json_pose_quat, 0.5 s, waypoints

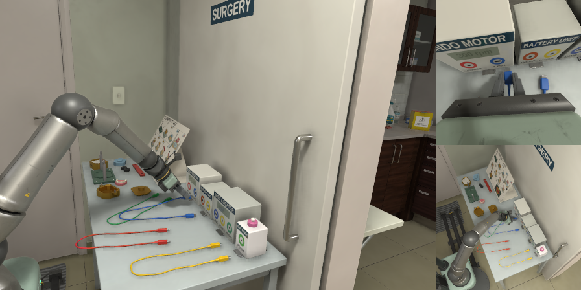R 647 253 51, 68 -7 -73, -9 -100 1, 17. Camera 232 -765 549, 46 85 -25, 88 -46 5
{"arm": {"position": [0.647, 0.253, 0.051], "rotation": [0.020, 0.930, -0.041, 0.366], "gripper": 0.017}}

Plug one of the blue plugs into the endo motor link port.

{"arm": {"position": [0.654, 0.272, 0.058], "rotation": [0.005, 0.930, -0.012, 0.368], "gripper": 0.000}}
